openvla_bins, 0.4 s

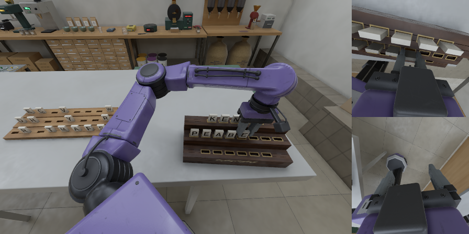R 636 248 -2, 0 69 72, 58 59 -57, 94. L 255 54 485, 0 69 72, 100 4 -3, 29. Base. Head 45 46. Camera 1557, 0 -69 -72

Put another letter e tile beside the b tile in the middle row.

128 128 128 128 128 128 255 128 131 131 128 128 128 37 128 128 128 128 128
